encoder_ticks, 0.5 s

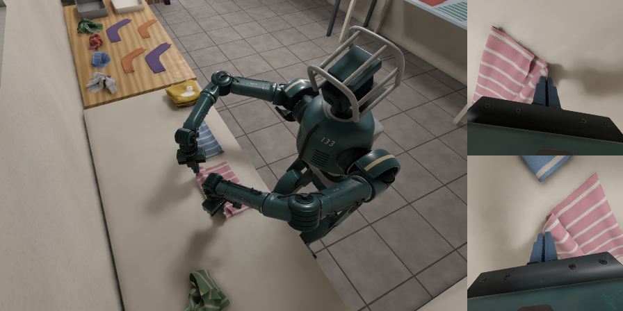R joints 97 40 -105 83 -77 83 -24, 510 -223 914, -10 4 -99, -90 41 11, 2. L joints 102 7 -114 71 117 -75 -11, 498 0 915, -11 -4 -99, 92 38 -12, 2. Torso joints 368. Base. Camera 693 488 1879, -29 -57 -77, -90 44 1
3155,2505,851,2995,1168,2994,1770,2,3211,2123,750,2854,3374,1198,1926,2,368,0,0,2048

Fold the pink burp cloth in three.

3183,2563,851,3136,1102,2972,1707,2,3259,2148,742,2986,3306,1241,1893,1,369,0,0,2048
